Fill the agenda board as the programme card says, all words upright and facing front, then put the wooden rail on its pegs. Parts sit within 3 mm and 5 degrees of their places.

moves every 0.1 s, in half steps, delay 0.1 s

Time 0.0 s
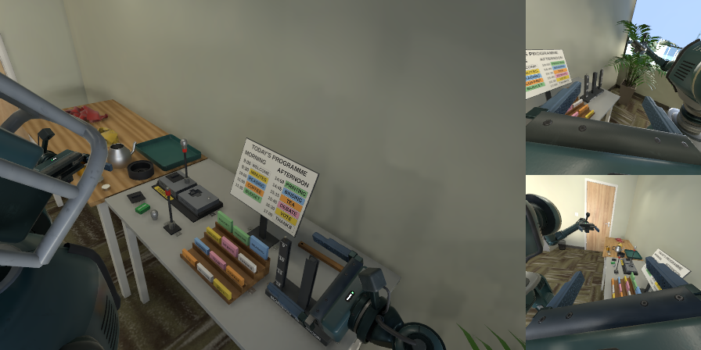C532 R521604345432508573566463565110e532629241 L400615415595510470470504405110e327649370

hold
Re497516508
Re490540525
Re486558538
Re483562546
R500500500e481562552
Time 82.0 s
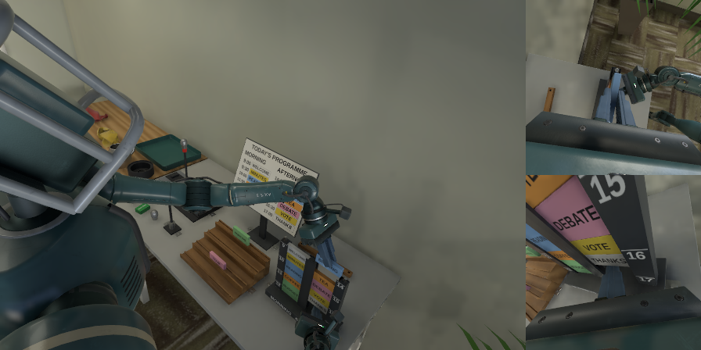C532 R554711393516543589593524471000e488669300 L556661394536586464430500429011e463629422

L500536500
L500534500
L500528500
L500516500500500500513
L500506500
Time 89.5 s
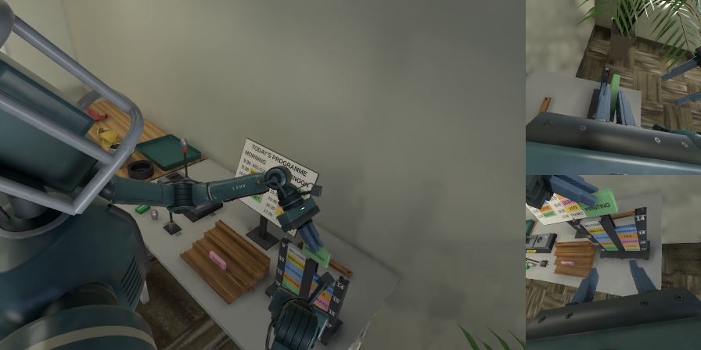C532 R532658362518569570589519459056e489669278 L548651395551569448430499429011e449640433

L526510475
L511504489500500500500
hold
hold
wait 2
L511508513
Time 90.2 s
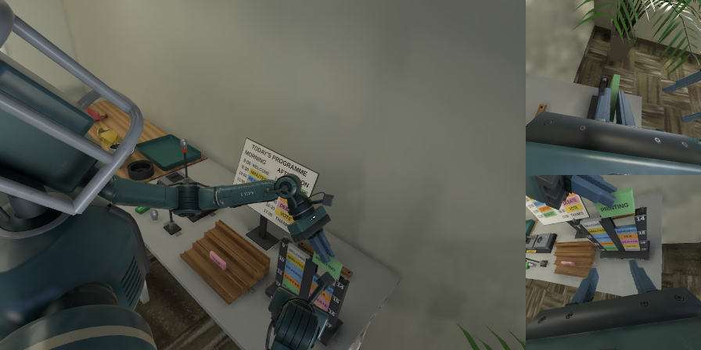C532 R532657363518569570589519459056e489669278 L553653390551569448430499429011e454638428

L521514524
L518520522500500498500
L511524513
L502528504
L500530500
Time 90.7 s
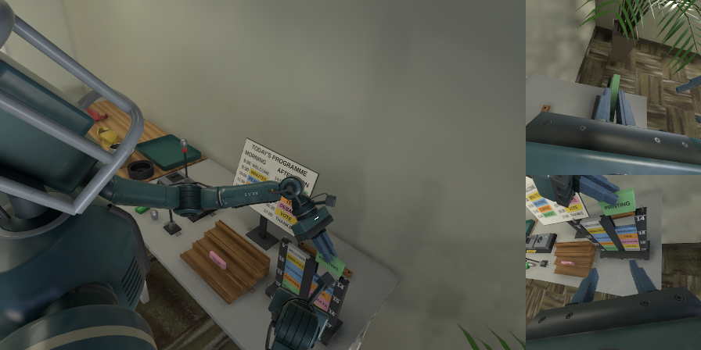C532 R532658363518569570589519459056e489669278 L556657394552568448430500429011e455638427

L500536500
L502538500
L500540500e497518486
L500538500
L500528500
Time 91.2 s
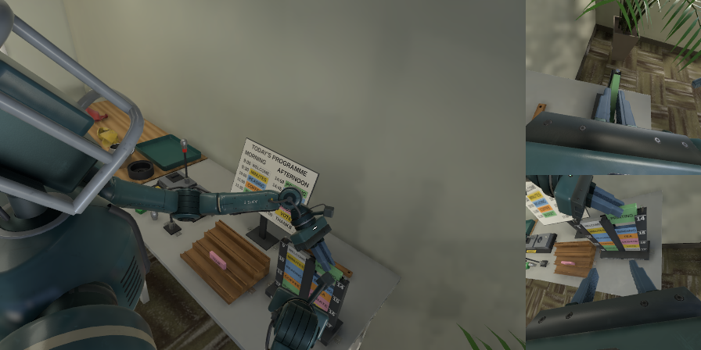C532 R532657363518569570589519459056e489669278 L556666394552568448430499429011e454641426

L500516500500500500513
L500506500
hold
hold
L500496502500500500510
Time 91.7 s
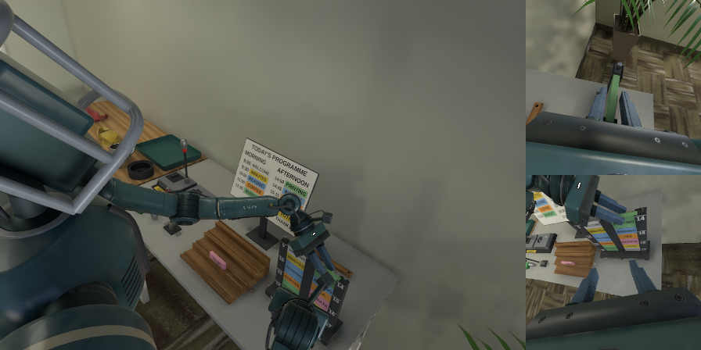C532 R532658363518569570589519459056e489669278 L556670394552568448430500429024e454643424

L493476509
L486452516
L484432518
L489422515
L499420512
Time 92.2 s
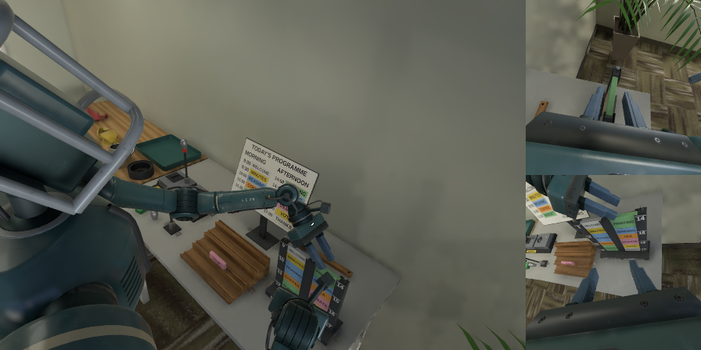C532 R532657363518569570589519459056e489669278 L554660397552568448430500429034e453639429

L505422508
L504440504
L504462502
L502482502
hold
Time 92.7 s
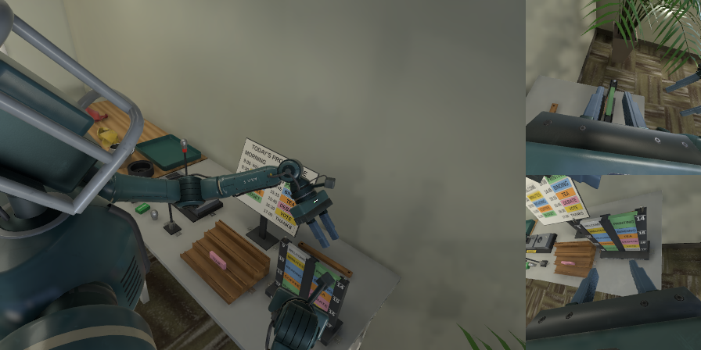C532 R532657363518569570589519459056e489669278 L555644399552568448430500429034e456632431

hold
L500500500
B500499504
B500498510
B501498517
L500500500 B501497525
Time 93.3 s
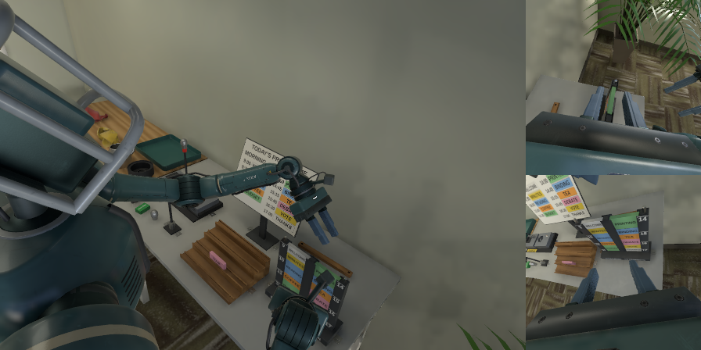C532 R532657365516569571590519461056e491669279 L553644401553568450431500427034e454632432

B501496532
B501495539
B502494545
B503493552
B503493557
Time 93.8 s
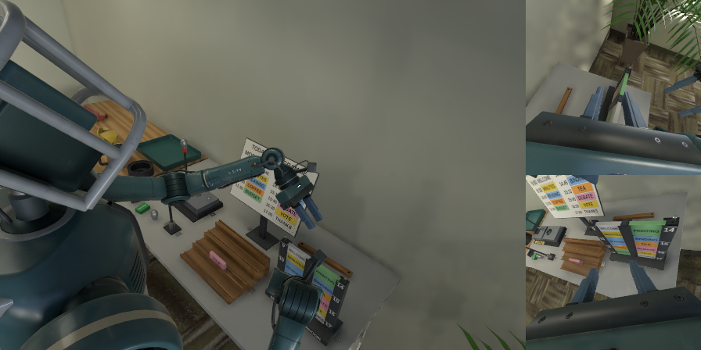C532 R528657380506569572595519475056e500669289 L544644419560568458443500418034e441632434

B503492563
B503492567
B503491572
B504491576
B504490580
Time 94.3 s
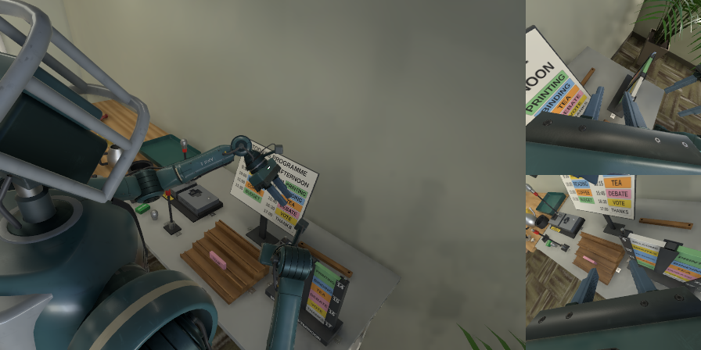C532 R518658400490569572598519496056e510669303 L525644442568568472462499407034e424632435

B504489583
B504489584
B504489586
B504489588
B504489589
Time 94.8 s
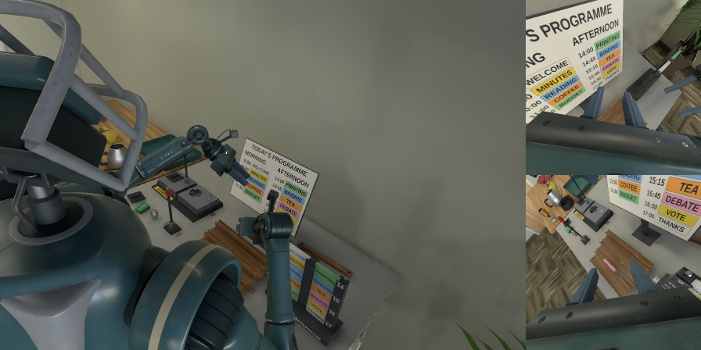C532 R498658424469569565595519526056e519669329 L492644466573568494492499400034e398632429

B504489588
B504489586
B505490585
B505490584
B504490581
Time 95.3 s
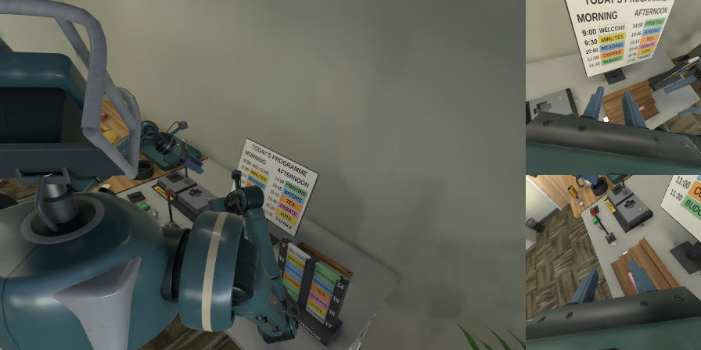C532 R470657441450569552582519554056e520669357 L451644479571568517523500403034e374632414

B503490577
B503491574
B503491569
B503492565
B503492560
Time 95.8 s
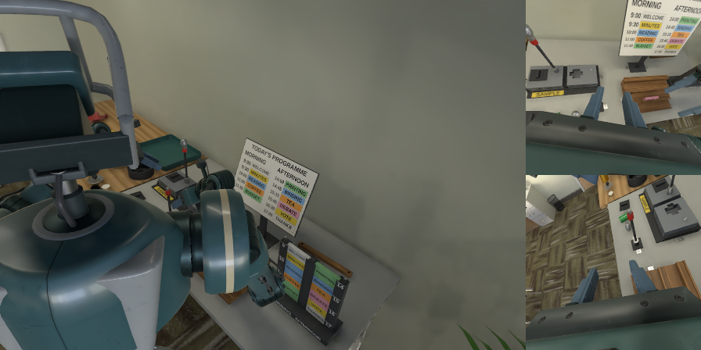C532 R443658448438569537565519574056e513669381 L415644480564568535549499413034e357632396

B503493554
B502494548
B502495542
B501496534
B501497527
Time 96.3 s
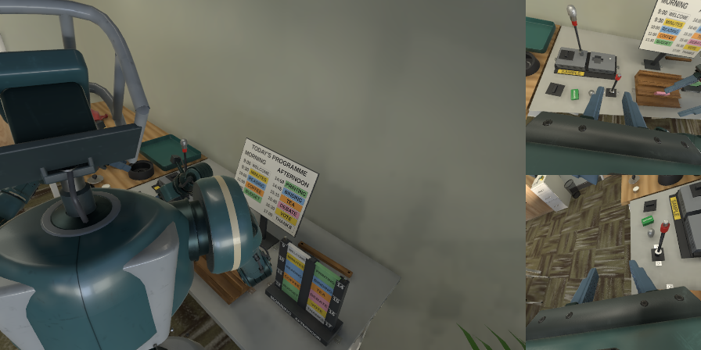C532 R423657449432569524549519585056e504669398 L389644474556568547564499423034e348632380

B501497520
B501498513
hold
hold
hold
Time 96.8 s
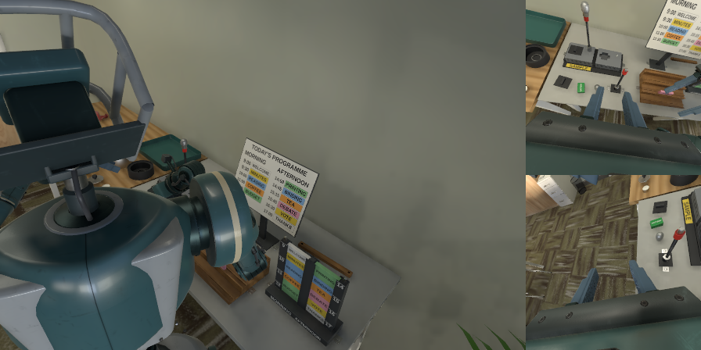C532 R419658448431569521546519587056e502669402 L384644473554568549567499426034e347632376

R506476519500500498500
R514452539500502496500
R528430553497502492500
R542424554495502490500e504442582
R561424548497502490500e546426580
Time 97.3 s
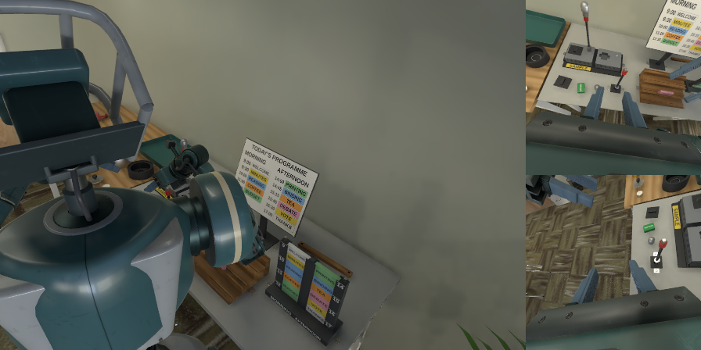C532 R423647456433572521547518586056e500664411 L384644473554568549567500426034e347632376

R580430536497502488500e585416568
R595446521497502488500e611414541
R605458507497502490500e616422512
R612470497497502490500e619432484
R611482487497502490500e605448465
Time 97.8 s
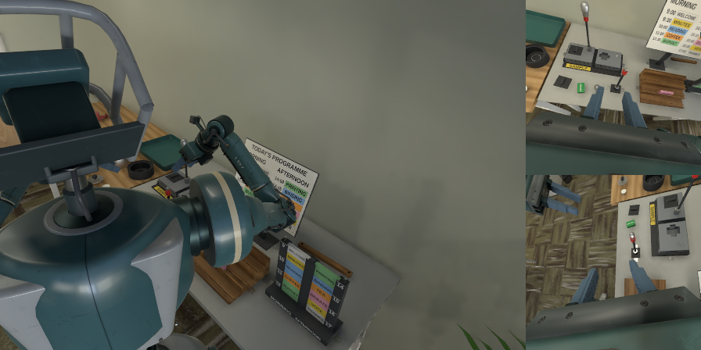C532 R447632463441578521551516584056e521643424 L384644473554568549567499426034e347632376

R613492480497502490500e593464448
R614502476497502490500e590470433
R614508472497502490500e573488426
R614514470497502490500e558502422
R611520469497502492500e544512419
